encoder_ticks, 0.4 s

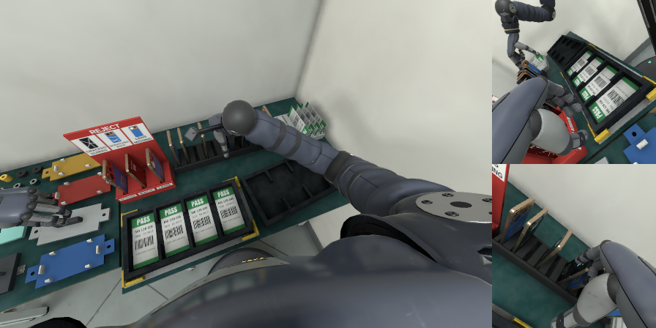R joints 39 23 -49 119 20 -95 50, 498 -48 202, 2 6 -100, 99 15 3, 63, tips 15 -6 124, 15 100 126, 6 44 74, -10 40 66, -22 39 60. L joints 60 89 -75 97 136 -77 -102, 367 400 211, 1 -17 -99, 11 98 -17, 28, tips 15 -26 125, 23 -68 125, 6 -68 125, -10 -40 66, -21 -39 60. Torso joints 778. Base. Camera 115 -20 674, 50 -15 -85, -29 -96 0
2496,2305,1485,3401,2281,963,2622,63,15,-6,124,15,100,126,6,44,74,-10,40,66,-22,39,60,2725,3065,1191,3152,3595,1173,890,28,15,-26,125,23,-68,125,6,-68,125,-10,-40,66,-21,-39,60,778,0,0,2048

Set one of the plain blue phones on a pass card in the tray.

2487,2407,1590,3334,2366,1037,2557,62,15,-6,125,15,100,126,7,44,74,-10,40,66,-21,39,60,2725,3065,1191,3152,3594,1173,890,28,15,-26,125,23,-68,125,6,-68,125,-10,-40,66,-21,-39,60,778,0,0,2048
